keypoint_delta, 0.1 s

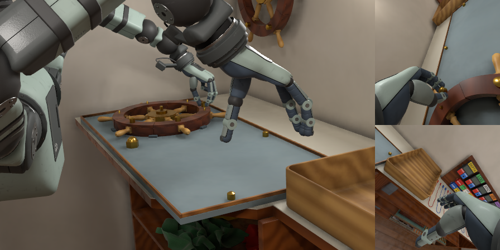R 85 198 659, 0 100 1, 98 0 20, 81, tips 13 -10 103, 18 89 104, 3 90 105, -11 90 102. L 24 358 1511, 2 100 -1, -95 2 30, 9, tips 12 -28 104, 20 -50 105, 5 -48 105, -8 -36 47. Base. Camera 438, -2 27 96, 100 7 0

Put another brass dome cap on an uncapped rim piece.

R500500500 L482497560509499499492499504t500492497i499504499m499505497r500501501 B500500500
